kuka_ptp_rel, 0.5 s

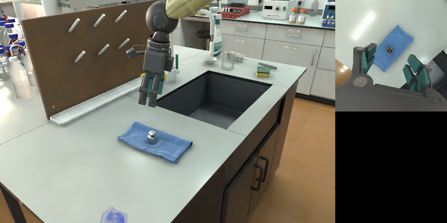R joints 142 14 -10 84 -6 -46 5, 858 -466 984, 18 -6 -98, -30 -95 0, 80. Torso joints 520. Camera 898 276 1328, -11 -87 -48, -99 13 -2

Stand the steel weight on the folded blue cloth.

END
